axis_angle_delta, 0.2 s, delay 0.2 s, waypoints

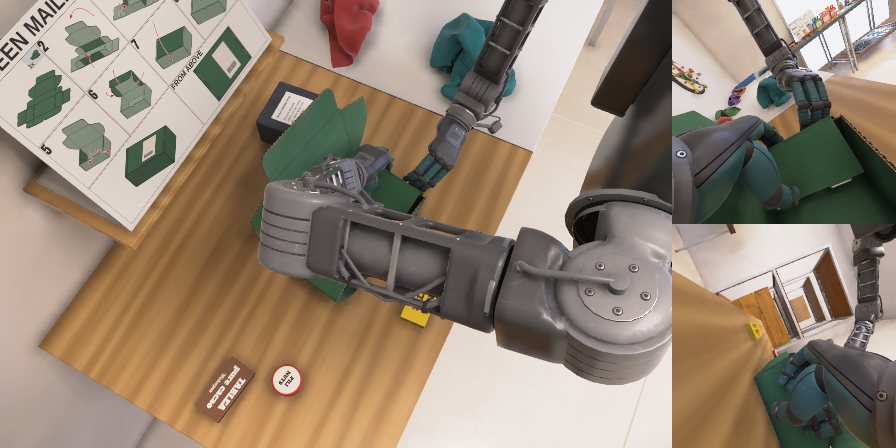R 338 -111 44, 43 56 -71, -29 83 49, 25, tips 15 27 124, 21 67 125, 4 66 125, -13 68 122. L 412 -60 57, -1 -11 -99, 2 99 -11, 52, tips 15 -16 124, 24 -83 125, 7 -83 125, -10 -41 61. Base. Camera 161 483 1138, 23 -36 -91, -88 -47 -4

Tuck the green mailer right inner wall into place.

right position: -0.1 0.0 -0.1; rotation: -0.59 0.14 -0.79 0.4; gripper: 2.6; thumb: 0.0 0.0 0.0; index: 0.0 0.0 0.0; middle: 0.0 0.1 0.0; ring: 0.0 0.0 0.0
left position: -0.3 -0.1 -3.0; rotation: 1.00 0.01 0.03 3.2; gripper: 3.7; thumb: 0.0 -0.5 0.0; index: 0.0 0.4 0.0; middle: 0.0 0.5 0.0; ring: 0.0 0.0 0.0
base: 0.0 0.0 0.0
